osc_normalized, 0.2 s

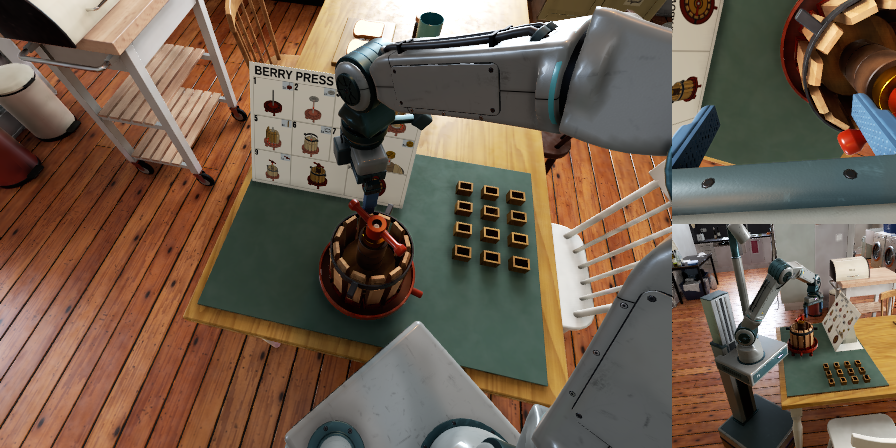R 221 464 272, 0 0 -100, -41 -91 0, 110. Base. Head 52 61. Camera -35 203 763, 30 38 -87, 79 -61 0

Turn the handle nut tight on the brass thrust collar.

[-0.172, -0.079, 0.002, -0.001, 0.001, -0.188, -1.00, 0.000, 0.000, 0.000, 0.000, 0.000]
